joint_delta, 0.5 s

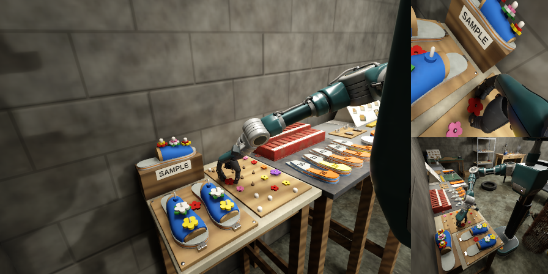R joints 79 34 -106 94 46 -43 55, 589 -29 30, 0 -1 -100, 90 45 0, 40, tips 15 19 124, 24 75 126, 6 75 126, -10 41 66, -21 39 60. Torso joints 723. Base. Camera 39 289 419, 87 -38 -32, -42 -90 -10

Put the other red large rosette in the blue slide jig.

R496500500500495501502478t500512500i500487500m500488500r500500499l500500500 B500500500
